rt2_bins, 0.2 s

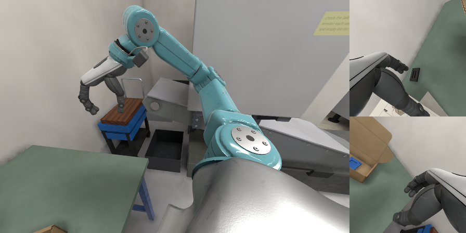R 418 -261 1154, 7 5 -100, 82 57 9, 51, tips 15 14 125, 21 80 126, 4 80 126. L 439 418 1093, 10 13 -99, -99 9 -9, 96, tips 15 13 123, 21 -102 125, 4 -106 125. Base. Head -66 34. Camera 128 -81 1322, 34 -75 -57, -91 -41 0

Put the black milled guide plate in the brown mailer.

0 128 128 128 128 128 128 119 128 128 128 128 128 128 128 128 128 128 128 128 128 128 128 0 128 128 128 128 128 128 128 128 128 131 143 105 128 128
